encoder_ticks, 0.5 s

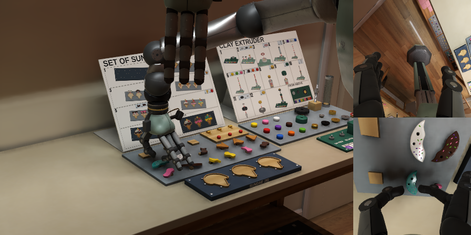R joints 58 52 -77 64 -72 -9 -43, 524 -443 34, -5 4 -100, -77 63 6, 27, tips 0 -25 128, 23 101 130, 0 19 130, -23 100 131. L joints 153 32 -127 114 -72 47 -107, 449 185 507, 0 0 -100, 0 -100 0, 126, tips 0 76 145, 23 -74 147, 0 -74 147, -23 -74 147. Torso joints 812. Base. Camera 434 1120 765, 3 -93 -36, -100 -4 4
2704,2638,1175,2776,1227,1942,1562,27,0,-25,128,23,101,130,0,19,130,-23,100,131,3785,2410,606,3346,1233,2581,827,126,0,76,145,23,-74,147,0,-74,147,-23,-74,147,812,0,0,2048

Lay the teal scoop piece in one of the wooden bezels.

2696,2622,1170,2744,1245,1945,1550,26,0,-22,129,23,102,130,0,22,131,-23,103,129,3785,2410,606,3346,1233,2581,827,126,0,76,145,23,-74,147,0,-74,147,-23,-74,147,812,0,0,2048
